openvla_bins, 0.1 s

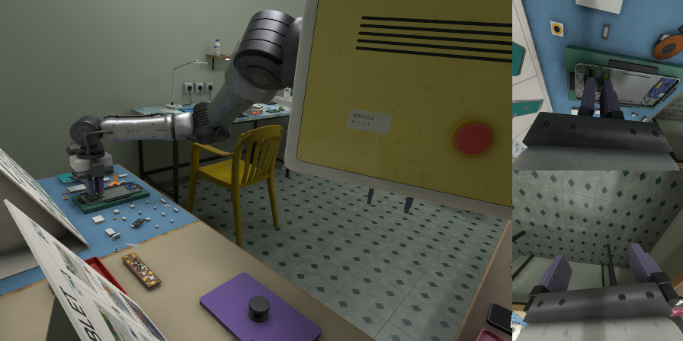R 397 98 945, -9 93 37, 91 22 -34, 94. L -462 55 899, -9 93 37, 70 -20 68, 12. Base. Camera 1310, 9 -93 -37

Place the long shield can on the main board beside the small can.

128 128 128 128 128 128 255 144 129 122 128 131 130 65 128 128 128
